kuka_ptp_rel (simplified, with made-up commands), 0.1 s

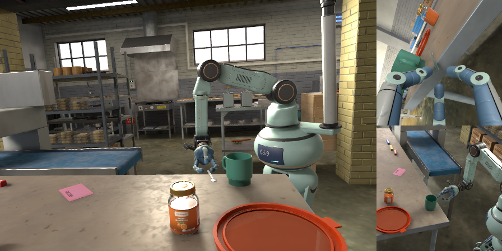R joints 31 60 112 95 82 2, 465 -17 6, 57 80 -19, -11 -16 -98, 28, tips 0 -22 146, 19 11 147, -20 11 147. Torso joints 292. Camera 1075 708 334, -58 -80 -16, -80 60 -6

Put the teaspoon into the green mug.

PTP_REL {A1 -0.49, A2 0.12, A3 -0.10, A4 0.49, A5 -0.07, A6 -0.02}
GRIP(26.5)
SET_thumb({thumb_x 0.0, thumb_y 2.0, thumb_z 0.0})
SET_index({index_x -1.9, index_y -1.9, index_z 0.0})
SET_middle({middle_x 2.0, middle_y -1.4, middle_z 0.0})
